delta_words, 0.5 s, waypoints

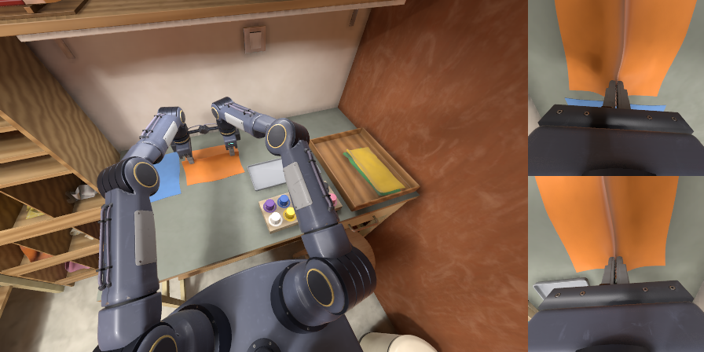R -144 635 610, 0 100 0, -27 0 96, 2. L -316 633 561, 0 100 1, 28 1 -96, 2. Base. Camera 674, 0 80 60, 100 0 0

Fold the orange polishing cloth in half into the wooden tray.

R up 50 tipaway 0 close 1 L up 50 tipaway 0 close 2 B500500500
